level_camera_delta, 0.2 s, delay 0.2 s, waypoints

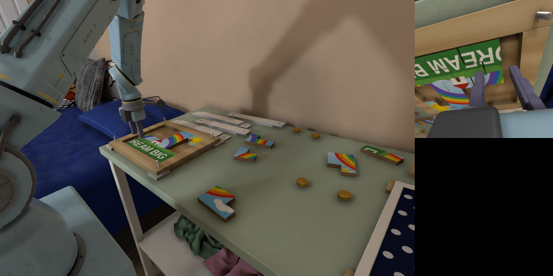R -256 293 710, 0 100 0, -70 0 71, 38. Base. Camera 341, -4 42 91, 100 10 0

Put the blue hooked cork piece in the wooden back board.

R617461476500547500500 B500500500
